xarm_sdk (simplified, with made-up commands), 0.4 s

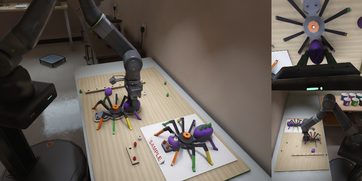R 580 102 853, 0 0 -100, -49 87 0, 53. Base. Camera 708 -548 1399, -14 81 -57, 98 19 2
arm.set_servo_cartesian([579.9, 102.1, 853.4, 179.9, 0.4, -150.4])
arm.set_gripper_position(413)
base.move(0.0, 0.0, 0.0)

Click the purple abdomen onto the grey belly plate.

arm.set_servo_cartesian([579.2, 101.3, 840.5, 179.9, 0.4, -150.4])
arm.set_gripper_position(336)
base.move(-0.2, 0.1, 0.0)
